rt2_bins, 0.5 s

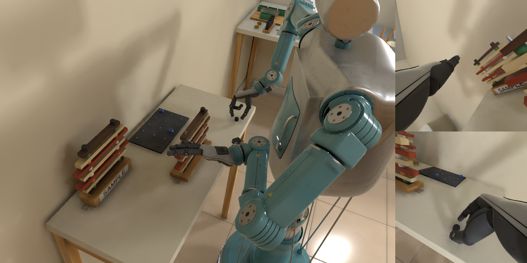R 241 -319 27, 13 48 -87, 97 -25 0, 16, tips 15 25 124, 15 69 125, 6 43 74. L 407 159 161, 69 23 -68, -63 -26 -73, 30, tips 55 -104 75, 27 -143 97, 4 -153 102. Camera 353 841 892, 4 -76 -65, -99 -10 6

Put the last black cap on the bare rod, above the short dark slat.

0 128 128 121 128 128 128 243 128 132 128 129 122 128 128 128 128 128 128 128 128 128 128 177 128 128 128 128 128 128 128 128 128
